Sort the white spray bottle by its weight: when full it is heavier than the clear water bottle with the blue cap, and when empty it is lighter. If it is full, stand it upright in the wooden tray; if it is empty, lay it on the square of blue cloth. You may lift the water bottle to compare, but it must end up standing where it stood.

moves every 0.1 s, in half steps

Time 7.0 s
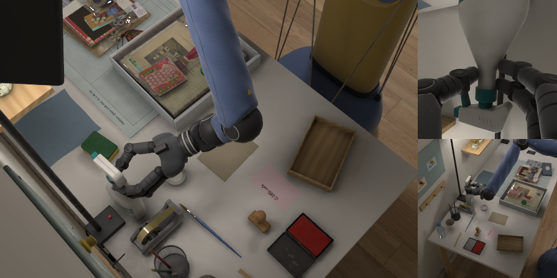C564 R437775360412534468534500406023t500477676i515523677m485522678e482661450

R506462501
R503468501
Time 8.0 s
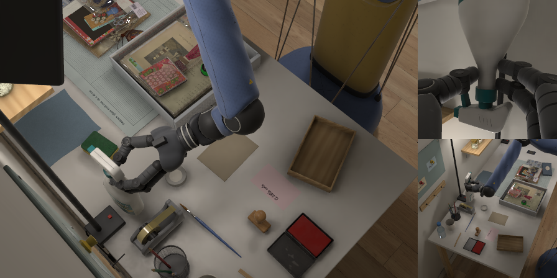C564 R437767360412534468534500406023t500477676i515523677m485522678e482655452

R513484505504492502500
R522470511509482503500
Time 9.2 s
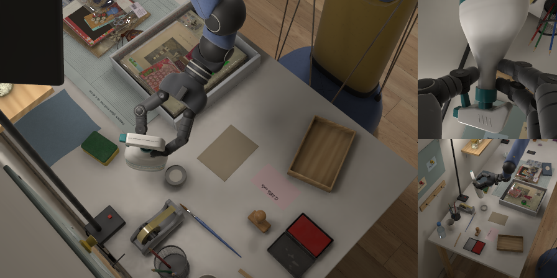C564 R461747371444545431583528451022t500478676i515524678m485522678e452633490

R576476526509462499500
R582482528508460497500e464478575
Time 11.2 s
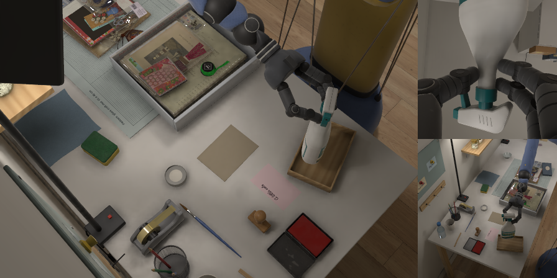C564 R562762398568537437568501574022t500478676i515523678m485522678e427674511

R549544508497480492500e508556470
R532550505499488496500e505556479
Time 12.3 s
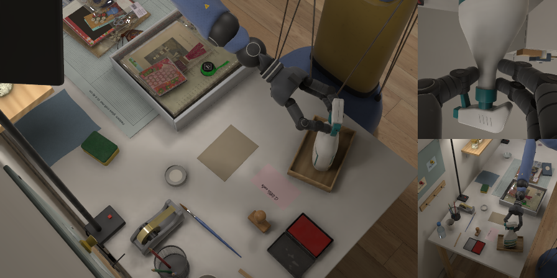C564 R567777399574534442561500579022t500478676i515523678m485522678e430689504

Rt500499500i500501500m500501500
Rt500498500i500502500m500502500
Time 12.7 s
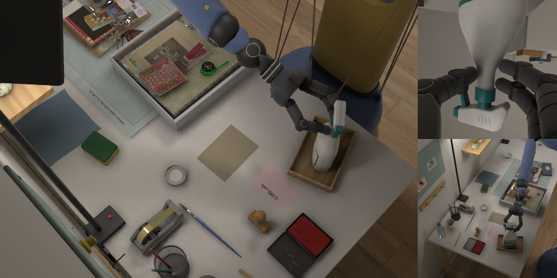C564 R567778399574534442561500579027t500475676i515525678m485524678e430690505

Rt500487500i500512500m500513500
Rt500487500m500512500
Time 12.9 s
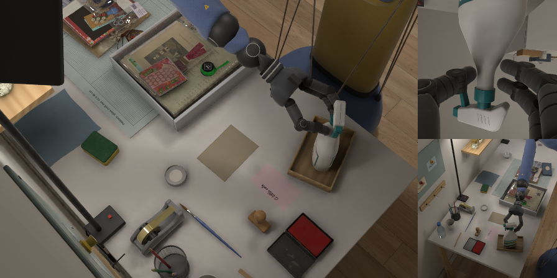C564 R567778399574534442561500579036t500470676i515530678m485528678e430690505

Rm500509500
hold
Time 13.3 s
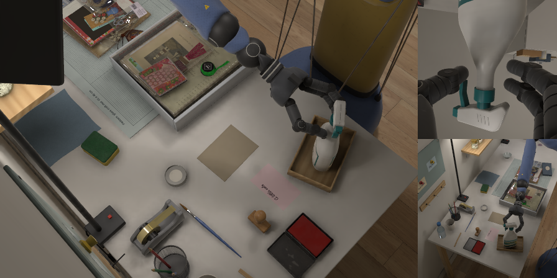C564 R567778399574534442561500579053t500461676i515537678m485537678e430690505

R471480525
R456472538e466492574
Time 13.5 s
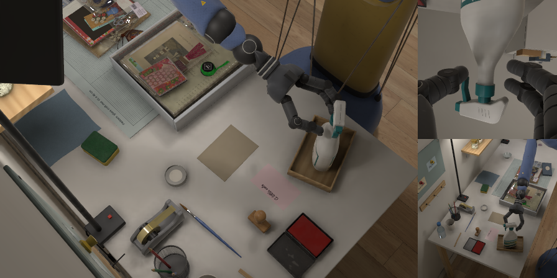C564 R564776402574534442562500579054t500461676i515537678m485537678e427688509

R444468546e462498596
R439466552e464486603
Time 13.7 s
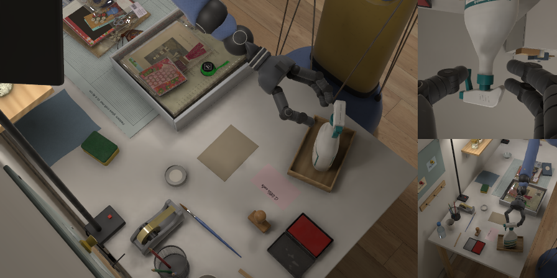C564 R557772407574534442562500579054t500461676i515537678m485537678e423687520

R437468550e471472595
R446470542
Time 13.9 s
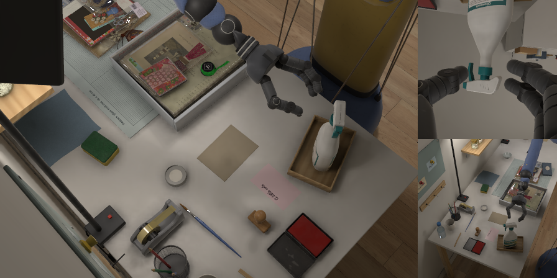C564 R550769412574534442562500579054t500461676i515537678m485537678e420684530

R459478533
R481486518
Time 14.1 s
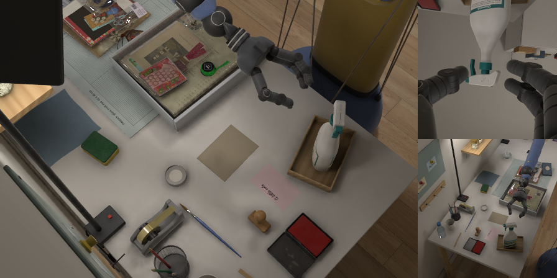C564 R545767416574534442562500579054t500461676i515537678m485537678e418682537

R496496505
hold
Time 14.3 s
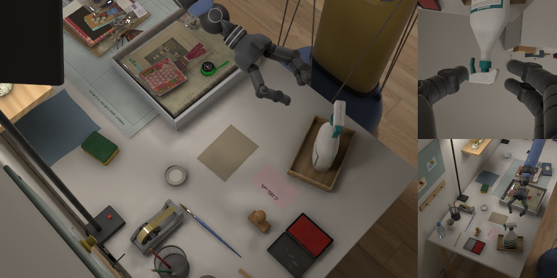C564 R544766417574534442562500579054t500461676i515537678m485537678e418682538

hold
hold
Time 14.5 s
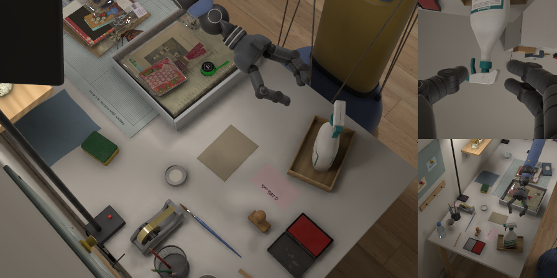C564 R544766417574534442562500579054t500461676i515537678m485537678e418682539

hold
hold
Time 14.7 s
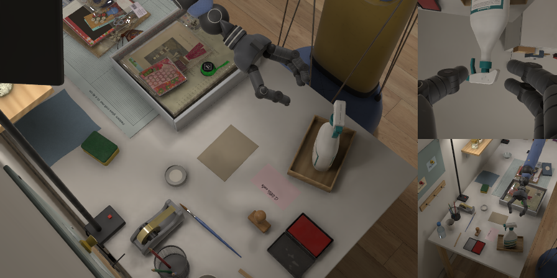C564 R544766417574534442562500579054t500461676i515537678m485537678e418682539

hold
hold
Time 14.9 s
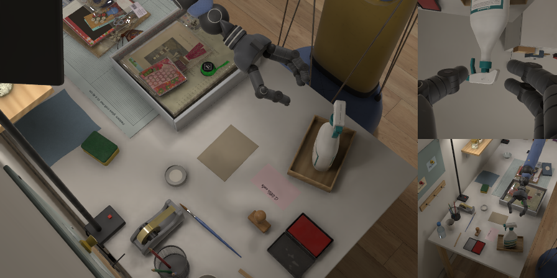C564 R544766417574534442562500579054t500461676i515537678m485537678e418682539

hold
hold
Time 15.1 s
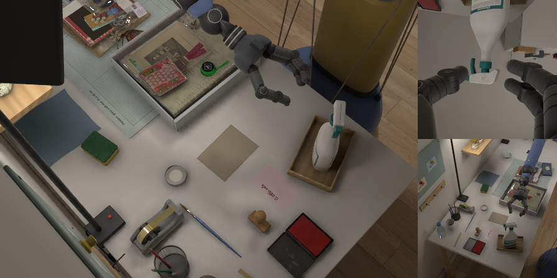C564 R544766417574534442562500579054t500461676i515537678m485537678e418682539

done
